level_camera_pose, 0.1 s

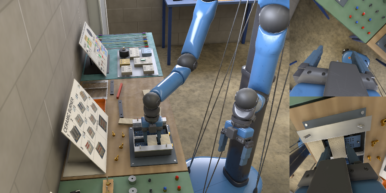R 14 950 1044, 0 100 -2, -100 0 -7, 52. L 307 791 779, -15 96 -26, -54 14 83, 94. Base. Camera 1841, -1 56 83, 100 2 0
R503737511500600498400500493052 L577698445485596474446514583094 B500500500

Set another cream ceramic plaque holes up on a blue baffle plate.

R503737511500600498400500493060
